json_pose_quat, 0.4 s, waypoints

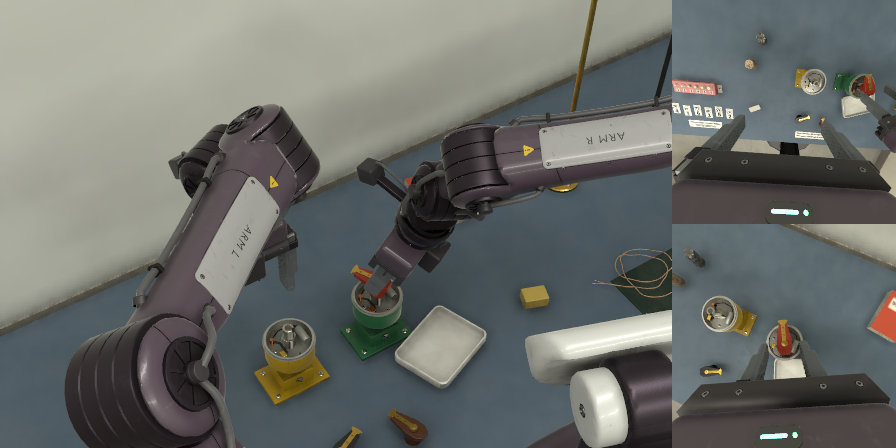R 545 -119 142, 33 17 -93, 47 -88 1, 44. L 510 98 267, 0 0 -100, 0 -100 0, 110. Camera -183 372 1208, 58 -33 -74, -52 -86 -2
{"right": {"position": [0.545, -0.119, 0.142], "rotation": [0.044, -0.952, -0.239, -0.186], "gripper": 0.044}, "left": {"position": [0.510, 0.098, 0.267], "rotation": [0.001, -1.000, 0.000, 0.001], "gripper": 0.110}}

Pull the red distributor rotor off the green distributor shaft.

{"right": {"position": [0.555, -0.114, 0.115], "rotation": [0.044, -0.952, -0.239, -0.187]}}
